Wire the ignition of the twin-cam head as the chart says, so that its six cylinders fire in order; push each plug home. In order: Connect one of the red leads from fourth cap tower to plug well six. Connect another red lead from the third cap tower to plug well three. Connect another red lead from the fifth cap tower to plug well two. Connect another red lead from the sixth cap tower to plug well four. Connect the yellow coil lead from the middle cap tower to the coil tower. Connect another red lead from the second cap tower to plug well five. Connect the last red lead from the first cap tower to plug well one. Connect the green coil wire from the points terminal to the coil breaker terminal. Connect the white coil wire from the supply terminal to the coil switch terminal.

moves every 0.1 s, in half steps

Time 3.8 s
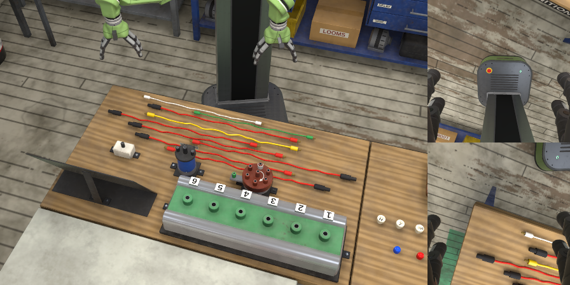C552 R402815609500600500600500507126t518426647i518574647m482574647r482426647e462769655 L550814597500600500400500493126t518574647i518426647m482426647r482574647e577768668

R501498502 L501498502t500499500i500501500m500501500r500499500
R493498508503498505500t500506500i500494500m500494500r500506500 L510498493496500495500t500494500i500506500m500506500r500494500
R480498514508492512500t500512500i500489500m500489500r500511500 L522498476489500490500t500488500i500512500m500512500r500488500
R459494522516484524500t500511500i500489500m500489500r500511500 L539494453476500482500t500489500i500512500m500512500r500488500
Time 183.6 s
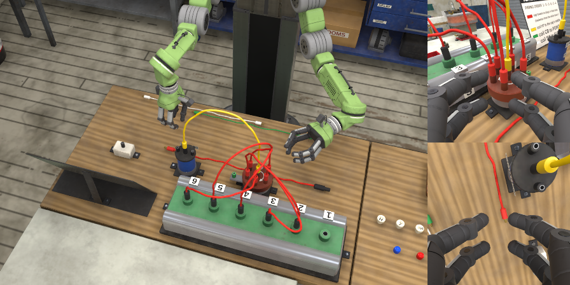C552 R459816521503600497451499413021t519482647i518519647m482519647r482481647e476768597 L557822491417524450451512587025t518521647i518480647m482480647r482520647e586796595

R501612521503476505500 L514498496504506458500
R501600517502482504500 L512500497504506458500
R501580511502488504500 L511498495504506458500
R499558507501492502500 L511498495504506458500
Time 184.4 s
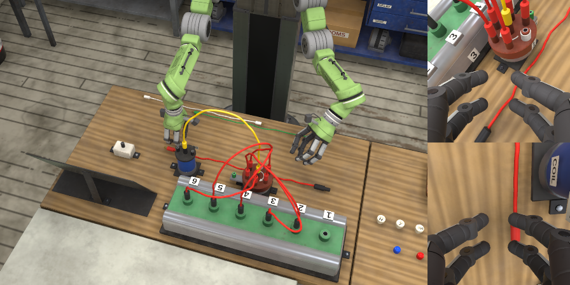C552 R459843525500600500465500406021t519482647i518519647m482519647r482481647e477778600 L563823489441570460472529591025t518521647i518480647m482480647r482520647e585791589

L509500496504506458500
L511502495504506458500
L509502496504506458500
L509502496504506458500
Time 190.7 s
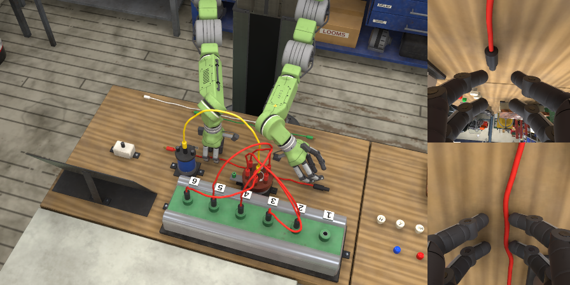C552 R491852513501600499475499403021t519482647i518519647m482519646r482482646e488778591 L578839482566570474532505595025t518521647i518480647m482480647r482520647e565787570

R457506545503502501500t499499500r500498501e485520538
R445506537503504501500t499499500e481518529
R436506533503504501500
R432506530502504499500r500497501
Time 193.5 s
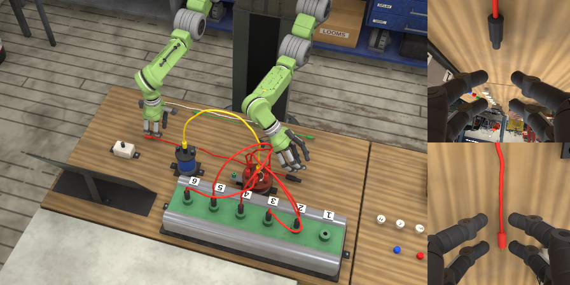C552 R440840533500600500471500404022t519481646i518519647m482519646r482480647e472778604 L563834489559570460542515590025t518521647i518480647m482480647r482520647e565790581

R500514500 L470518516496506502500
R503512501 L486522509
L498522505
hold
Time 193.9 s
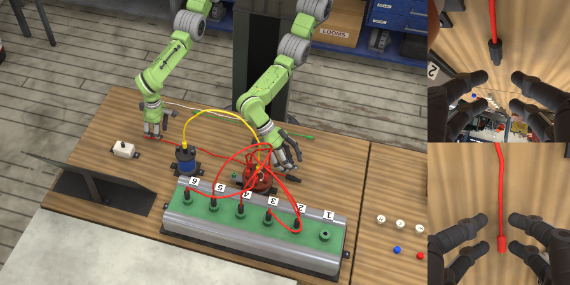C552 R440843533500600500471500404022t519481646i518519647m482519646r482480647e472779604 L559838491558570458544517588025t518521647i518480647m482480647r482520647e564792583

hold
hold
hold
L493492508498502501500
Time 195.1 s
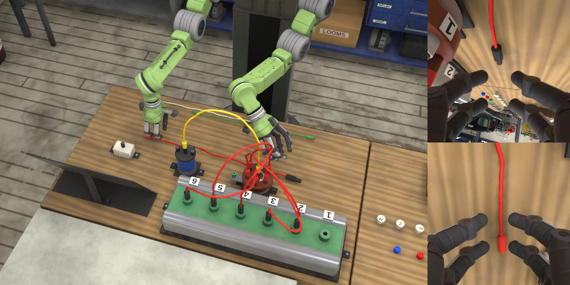C552 R440843533500600500471500404022t519481646i518519647m482519646r482480647e472779604 L550831498554570453551518584025t518521647i518480647m482480647r482520647e564792588

R501498502
L504500503
L511508499
L522518494
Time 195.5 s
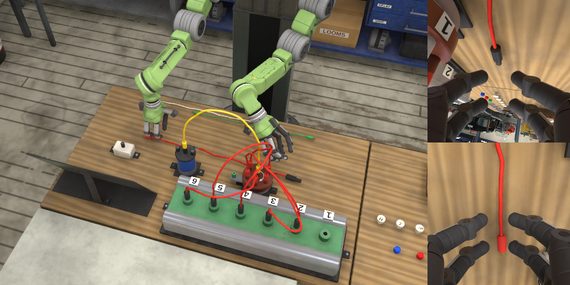C552 R440843533500600500471500404022t519481646i518519647m482519646r482480647e472779604 L551832497554570453551518584025t518521647i518480647m482480647r482520647e564792588

L531526490499502498500
L536530487
L532528487
L526522490
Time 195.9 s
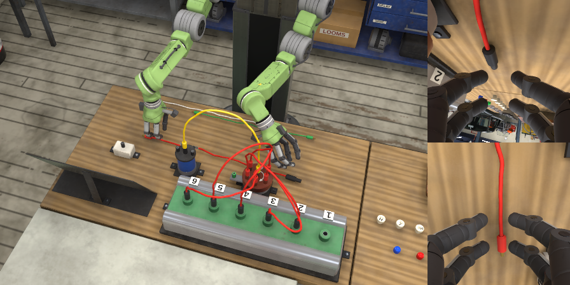C552 R440843533500600500471500404022t519481646i518519647m482519646r482480647e472779604 L558839494554569452552517584025t518521647i518480647m482480647r482521647e567793588

L515510495
hold
L502500504
hold
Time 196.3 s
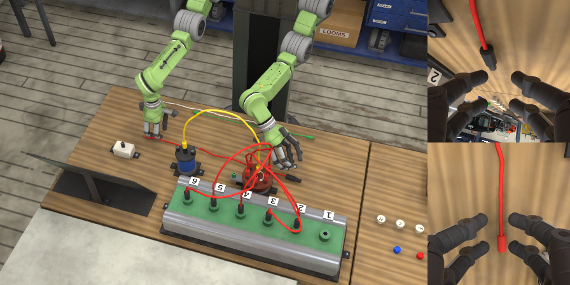C552 R440843533500600500471500404022t519481646i518519647m482519646r482480647e472779604 L559840494554569452552518584025t518521647i518480647m482480647r482521647e568794589

hold
hold
R496508502 L499506494
R490518502 L498514486
R486526504500498500500 L497522479503500501500
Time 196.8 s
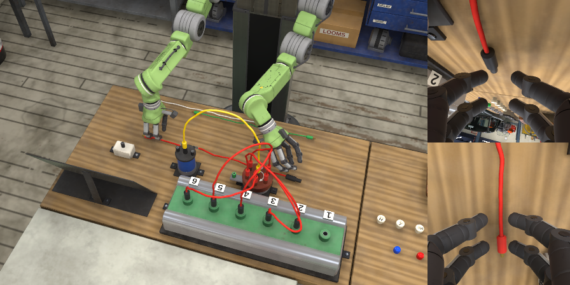C552 R439845533500600500471500404022t519481646i518519647m482519646r482480647e471780604 L559842492554569452552517584025t518521647i518480647m482480647r482521647e567794587

R486532502 L497528479
R487534502500498500500 L498530481
R490530502 L499528485
R495520504 L500520491
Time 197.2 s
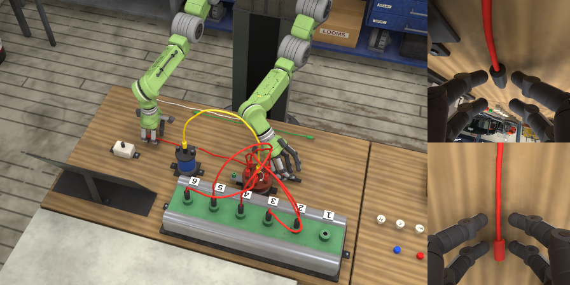C552 R436852533500600500472501404022t519481646i518519647m482519646r482480647e469781603 L558848488554570453552516584025t518521647i518480647m482480647r482521647e565793583

R500514504 L502514499
hold
Lt501500500
Rt500504500i500495500m500496500r500505500 Lt501496501i500506500m500505500r500495500
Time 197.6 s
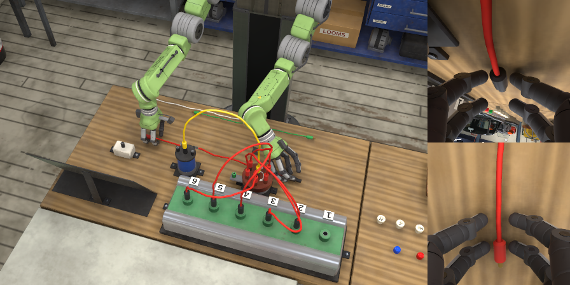C552 R436852534500600500472500404022t519481646i518519646m482519646r482481646e469782602 L558849488554570453552517584023t517519646i518480647m482480647r482521647e564793582

hold
Rt500505500m500496500 Li500506500m500505500r500495500
Rt500504500i500495500m500496500r500505500 Lt501495500i500506500m500505500r500495500
Rt500504500m500496500r500504500 Lt501499499i500501499m500505500r500495500
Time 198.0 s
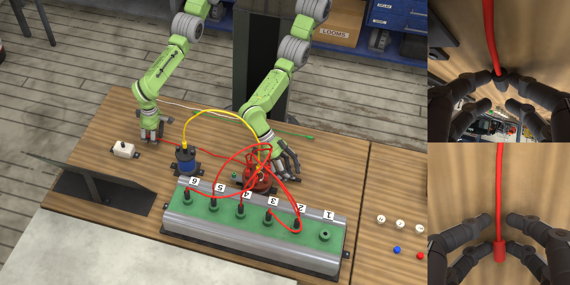C552 R436852534500600500472500404014t519485646i518515646m482515646r482485646e469782602 L558849488554570453552516584016t517517647i518485648m482485647r482515647e564793582

Rt500505500i500495500m500496500r500505500 Lm500505500r500495500
Rt500507497i500489496m500488496r500512496 Lm500505500r500495500
Rt500523487i500467479m500465479r500535479 Lt501500500m500505500r500495500
Rt500535474i500453459m500449458r500551458 Lt501501501m500505500r500495500
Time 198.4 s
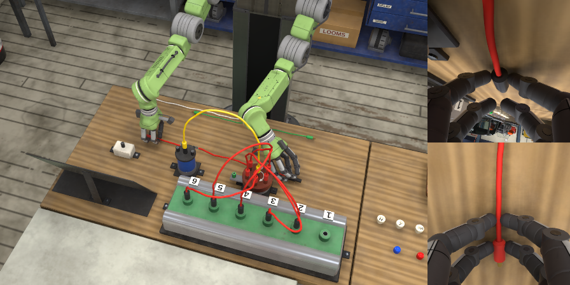C552 R436852534500600500472500404003t519490646i518510646m482513646r482487646e469782602 L558849488554570453552516584017t517517646i518484647m482490647r482510647e564793582

Rt500531479i500457467m500454466r500546466 Lm500505500r500495500
Rt500528483i500461472m500458472r500542472 Lt502483493i500525488m500524486r500476486
Rt500528482i500460470m500457470r500542470 Lt502466480i500546467m500543463r500457463
Ri500459470 Lt502457467i500554448m500551442r500449442
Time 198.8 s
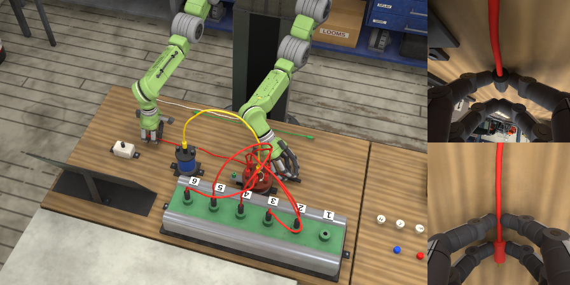C552 R435853533500600500472500404002t519491645i518510645m482512645r482489645e469782603 L558849487554570453552516584012t518515646i518487645m482495645r482505646e564793582

Li500553449m500550444r500450444
R503502501r500543470 L500504504t500458468m500550445
R504496503 L501496506t500459470
R505482502 L503480512t500460470r500450445
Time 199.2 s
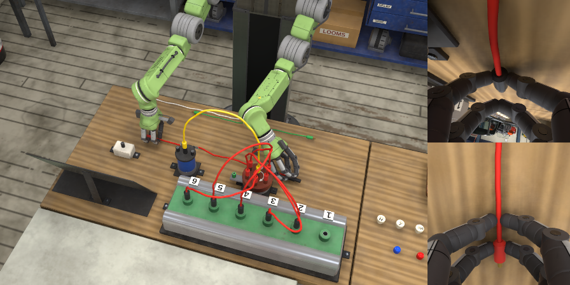C552 R436853534500600500472500404002t519491645i518509645m482512645r482488645e469782603 L558849488554570453552517584010t518513644i518487645m482496645r482504645e565794582

R507460501e503496501 L507458519t500461472i500552453m500549449r500451449
R511440508 L509440529t500466478i500548462m500545459r500455459
R517430521 L513434542t500470483i501543470m500540467r500460467
R522426536 L519430553t501474486i501539476m500536473r500464473
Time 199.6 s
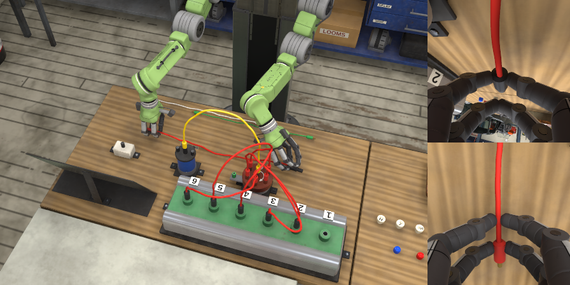C552 R438842535500600500472500404002t519491645i518509645m482512645r482488645e471780605 L560838493553570453552517584010t518514644i518487645m482496645r482504645e568793589

R526426550 L521430563t501470482i501544469m500541466r500459466
R525434548i500460470 L520436561t501465478i501548462m500545459r500455459
R518450538 L518448551t500462473i501551455m500548452r500452452
R511470523 L514466533t500459469i501554448m500550445r500450445
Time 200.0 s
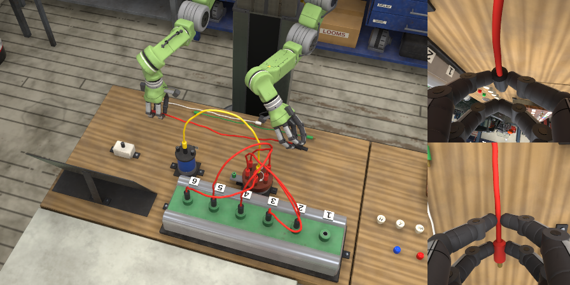C552 R442828544500600499472499404002t519491645i518510645m482512645r482488645e475776614 L564825506553570452552517584010t518514645i518487645m482496645r482504645e574793598

R505488511r500542470 Li501554448
L501498502t500461472i501552452m500548449r500451449
Lt500466478i501548461m500545458r500455458
Lt500471483i501543469m500540467r500460467
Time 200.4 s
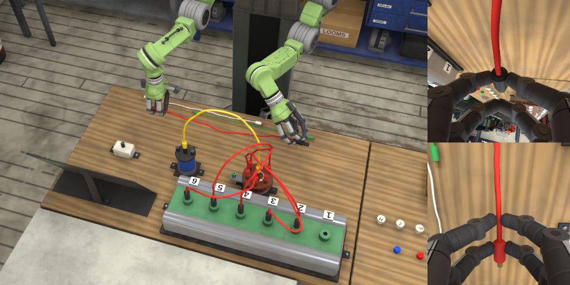C552 R443827545500600500472500404002t519491645i518510645m482512645r482488645e475776615 L564823507554570453552517584010t518513644i518487645m482496645r482504645e574792599

Lt501476488i501537478m500534476r500466476
Lt501481492i501531484m500528482r500472482
Lt501480491i502531483
L501498502i502531483r500471481
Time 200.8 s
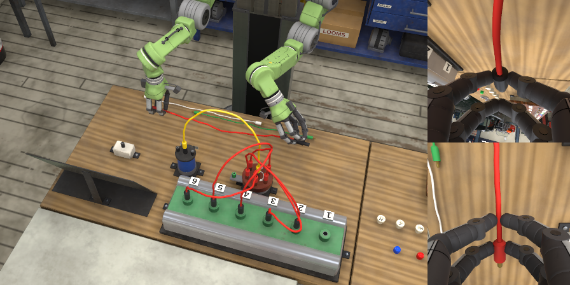C552 R443827546500600500472500404002t519491645i518510645m482512645r482488645e476776615 L565823507554570453552517584011t518515645i518487646m482495645r482505645e574792599

Li502530483
Li502530483
Li502530483 B500504500
Li502530483 B500511500
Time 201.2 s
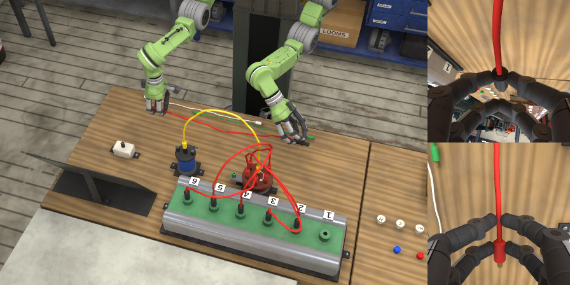C552 R443827546500600500472500404002t519492645i518510645m482512645r482488645e476776614 L564823507554570453552517584011t518515645i518487646m482495645r482505645e575792599

Li502530483 B500521500
R508496498500500500500 Li502530483 B500531500
Ri500459470r500543470 Li502530483 B501540500
Li502530483 B501547500
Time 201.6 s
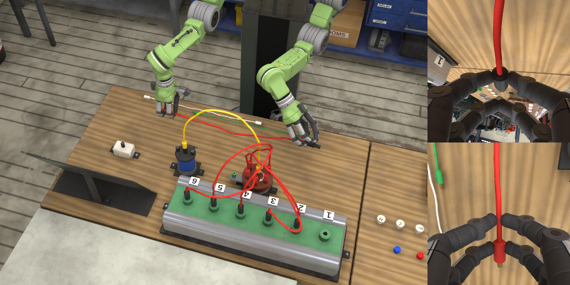C552 R454827542501600500472500404002t519492645i518510645m482512645r482488645e488775611 L576823504554570453552517584011t518515645i518487646m482495645r482505645e586792596

Li503530483 B501553500
Li503530483 B500558499
Li503530483 B500561499
R502498504 Li503530483 B501563500
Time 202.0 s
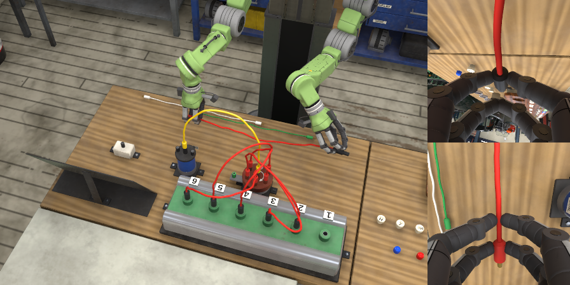C552 R478827534501600500472500404002t519492645i518510645m482512645r482488645e511775603 L599823496554570453552517584011t518515645i518487646m482495645r482505645e610792588

Rr500542470 Li503530483 B501564500
Li503530483 B501563500
Li503530483 B501561500
Li503530483 B501556500
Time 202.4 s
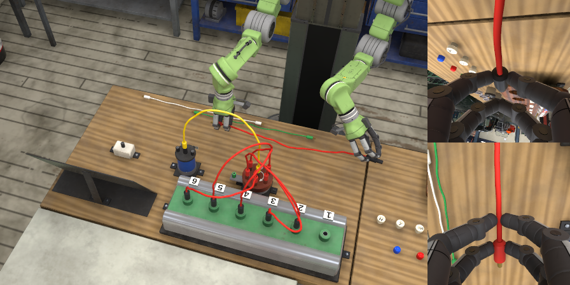C552 R504827526500600500472500404002t519492645i518510645m482512645r482488645e536776595 L626823487554570453552517584011t518515645i518487646m482495645r482505645e635792579

Li503530483 B500551499
Li504530483 B500544499
Li504530483 B500537500
Li504530483 B500528500
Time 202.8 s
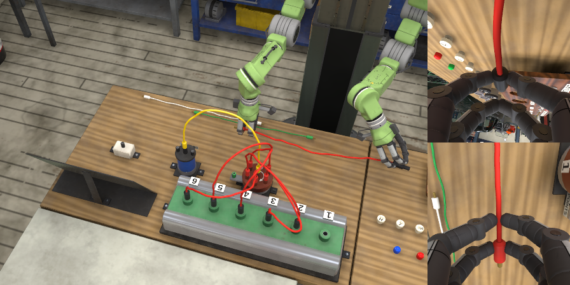C552 R523826520500600500472500404002t519492645i518510645m482512645r482488645e555776589 L645823481553570453552517584011t518515645i518487646m482495645r482505645e654792574

Li504530483 B500518500
Li504530483 B500509500
Li504530483
Lt500479489i504530483
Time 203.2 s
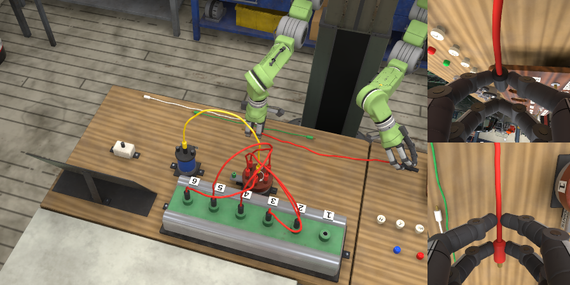C552 R528827518500600500472500404002t519492645i518510645m482512645r482488645e560776587 L649823480554570453552517584011t518515645i518487646m482495645r482505645e659792572

Li504530483
Li504530483
Li504530483
Lt500479490i505530483
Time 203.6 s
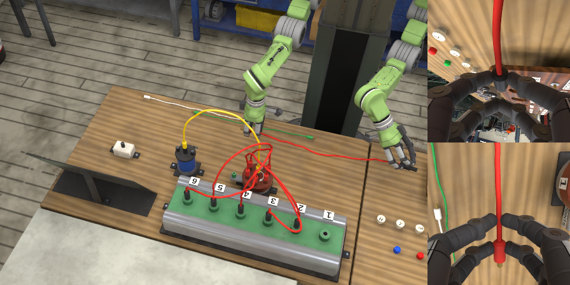C552 R527827519501600500472500404002t519492645i518510645m482512645r482488645e560776587 L648823480554570453552517584011t518515645i518487646m482495645r482505645e659792572

Li505530483
Li505530483
Li505530483
Li505530483
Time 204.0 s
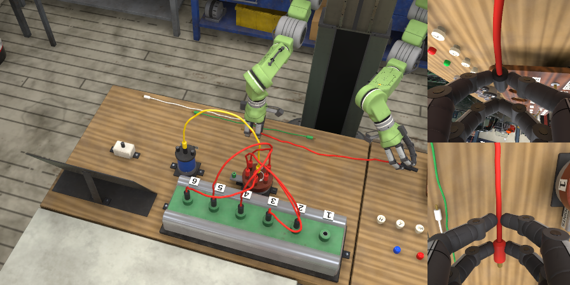C552 R527827519500600500472500404002t519492645i518510645m482512645r482488645e560776587 L649823480554570453552517584011t518515645i518487646m482495645r482505645e659792572

Li505530483
Li505530483
L500498500i505530483
R500500504497502499500 L493496494499498507500i505530483
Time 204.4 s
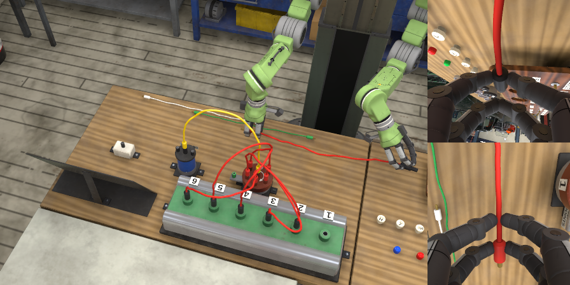C552 R527827519501600500472500404002t519492645i518510645m482512645r482488645e560776587 L649823480554570453552517584011t518515645i518487646m482495645r482505645e659792572

R495504509494504496500 L482492486500494513500i505530483
R492508515491506491500 L471486476499490521500i505530483
R489512519487508486500 L461484470498486528500i505530483
R486516522481514483500i500459470 L456480463498484532500i505530483
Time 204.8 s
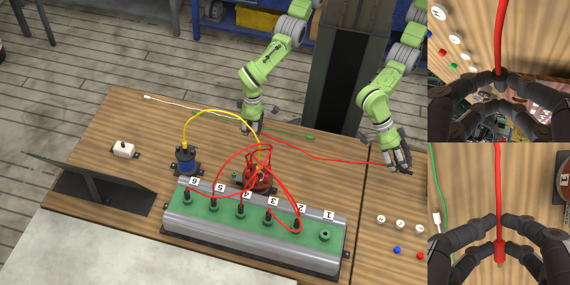C552 R526829521507600494467496406002t519492645i518510646m482512645r482488645e560777591 L643821475546577455543525587011t518515645i518487646m482495645r482505645e655790566

R487514519476516478500 L453478461499484536500i505530483
R491506509475516476500 L453478461499484536500t500476487i505534479m500533477r500467477
R496498497475518476500 L454480460497484537500t500471483i505540473m500538470r500462470
R503492483474518477500 L452480459497482537500t500467480i504545467m500542464r500458464
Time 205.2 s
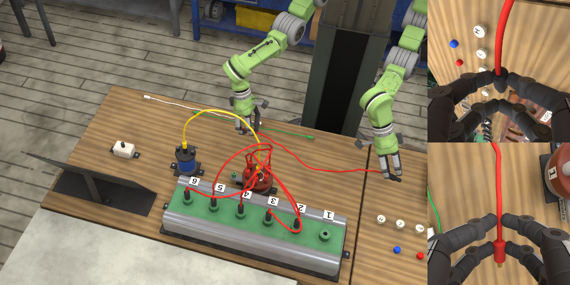C552 R524830522521594475454487412002t519492645i518510646m482512645r482488645e560779597 L632817466530586459524534591011t517514645i518487646m482496645r482505645e650785555

R507484472474518477500 L453480461497482537500t501464476i504549460m500546457r500454457
R509480467474518477500 L453478461497484537500t501461471i503552453m500548449r500451449
R511480466474518477500 L454480460497484535500t501459468i503554448m500550445r500450445
R512480465474516477500 L454480460497484535500i503554448
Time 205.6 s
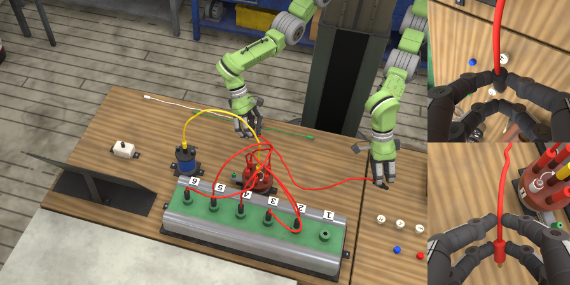C552 R526826514532583454440480423002t519492645i518510646m482512645r482488645e559781599 L621813457513591461502539592010t517513644i518487645m482496645r482505645e647779547

R512480465475518476500 L453480461497484537500t501460470i503554448
R512480464475518476500 L453480461497484537500i503554448
R512480464474518477500 L455480461497484537500i503554448
R512480464474518477500 L453480462497484535500i503554448
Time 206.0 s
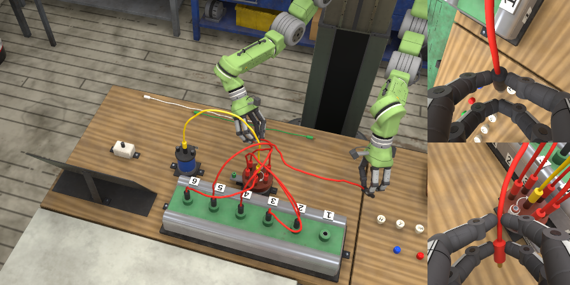C552 R528822506538566436427479435002t519492645i518510646m482512645r482488645e560782600 L610809448493591460480538590010t518513644i518487645m482496645r482504645e646775540

R512480465474518477500 L453482461497484535500i503554448
R512480465473518475500 L453482461497484537500i503554448
R514480465473518475500 L453480462497484537500i503554448
R514482465474518477500 L453482462497484535500i503554448
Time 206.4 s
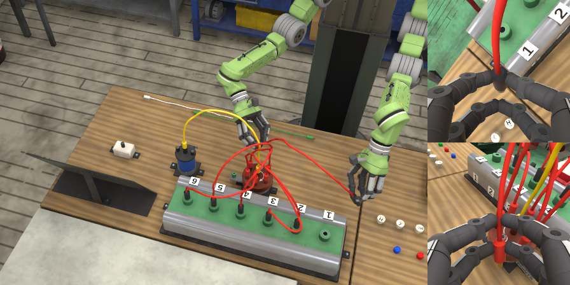C552 R530817497538546420416482450002t519492645i518510646m482512645r482488645e562785602 L598805439475587457460532586010t518513644i518487645m482496645r482504645e644772534

R512482465474518477500 L453482461497484535500i503554448
R512480465474518477500 L453482461496482537500i503554448
R513482472474518477500 L453484462496482537500i503554448
R514490482474518477500 L454486464497484535500i503554448
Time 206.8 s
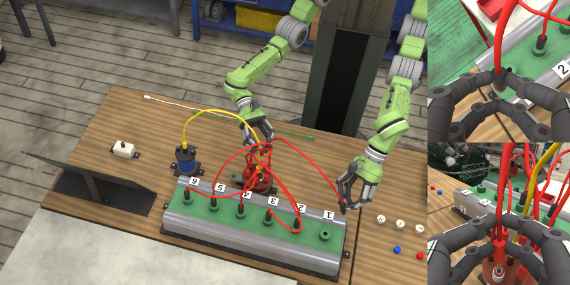C552 R532813490534526410408488462002t519492645i518510646m482512645r482488645e564789603 L589802431461579452444522580010t518513644i518487645m482496645r482504645e643770530

R513496494475516479500 L459494469497486530500i503554448
R509500505478514482500 L468512475496488524500i503554448
R506502513482512486500 L479532483497492517500i503554448
R504502514489508490500 L488550494498496510500i503554448
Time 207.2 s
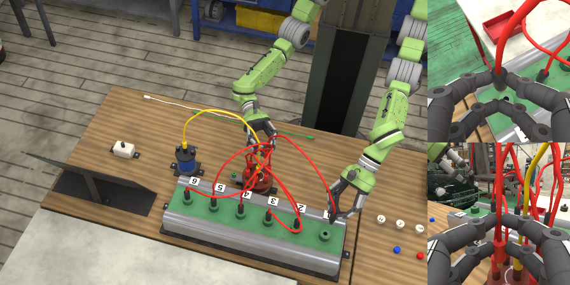C552 R534812489524504403403498476002t519492645i518510646m482512645r482488645e568792607 L580804423451568446432509573010t518513644i518487645m482496645r482504645e642771527

R503502512492504493500 L498556501i503554448
L501546502t500463474i504552453m500548451r500452451
R502498504 L501528502t500468480i505548462m500544461r500456461
L502512504t500473484i505542470m500539469r500461469
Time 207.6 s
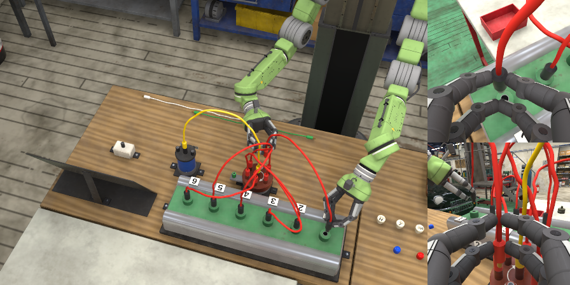C552 R534813490523500403403500477002t519492645i518510646m482512645r482488645e569793608 L579813423450567445432509573010t517513644i518487646m482496645r482504645e642774528

L502502504t501478489i506536478m500532477r500467477
Lt501481492i506531483m500528482r500472482
Li506531483
Rr500543470 Lt501480490i506531482
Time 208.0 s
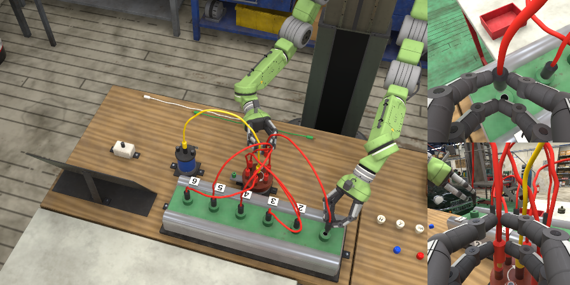C552 R534813490523500403403500477002t519492645i518510646m482512645r482488645e569793608 L579814423450567445432509573011t517515645i518487646m482495645r482505645e642774528

Li506530483
R503498501 Li506530483
Lt500479490i506530483
Li506530483
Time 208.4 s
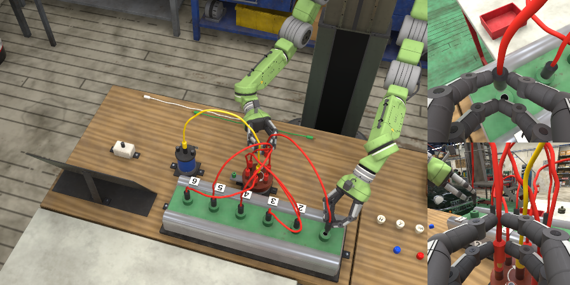C552 R535813490523500403403500477002t519492645i518510646m482512645r482488645e569793608 L579814423450567445432509573011t517514645i518487646m482495645r482505645e642774528

Li506530483
Li506530483
Li506530483
L503506505503500501500i506530483
L505518511508500503500i506530483
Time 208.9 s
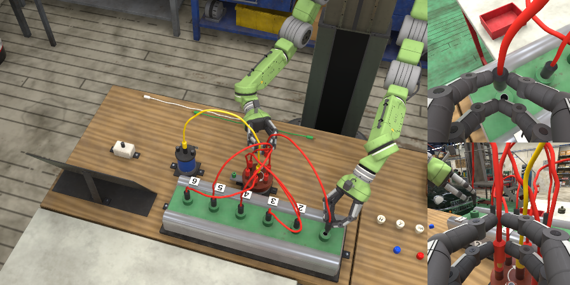C552 R535813490523500403403500477002t519492644i518510646m482512645r482488645e569793608 L579814423450568446432508573011t517514645i518487646m482495645r482505645e642774528

L506526513508500503500i506530483
L503528507504500503500i506530483
L502522504i506530483
L501514502i506530483
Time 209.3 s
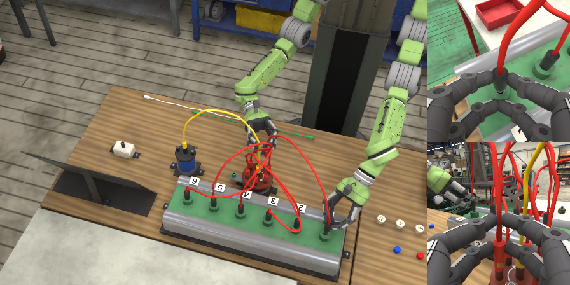C552 R535813490523500403403500477002t519492644i518510646m482512645r482488645e569793608 L579820425449569448432504573011t517514645i518487646m482495645r482505645e642775528

L501510502i506530483
L503508501i506530483
L503508501i506530483
L501510502i506530483
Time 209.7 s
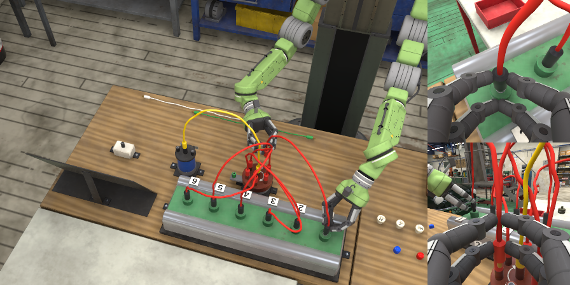C552 R535813490523500403403500477002t519492644i518510646m482512645r482488645e569793608 L579822424449569448432504573011t517514645i518487646m482495645r482505645e642776528

R503500501 L501508502i506530483r500471481
Lt501476487i506534479m500532477r500467477
Lt501471484i506540473m500538471r500462471
Lt501467479i505545466m500542464r500458464
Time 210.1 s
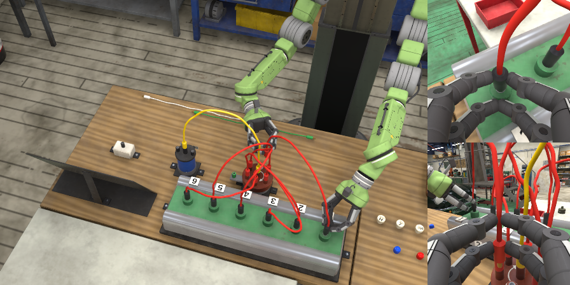C552 R535813490523500403403500477002t519492644i518510646m482512645r482488645e569793608 L579823424449568448432504573011t517514645i518487646m482495645r482505645e642776528

Lt500463474i504549458m500546455r500453455
Ri500459469 Lt500460469i504553450m500549447r500450447
L505510506t500460469i504554448m500550445r500450445
L507518510t501463473i502551454m500547452r500452452
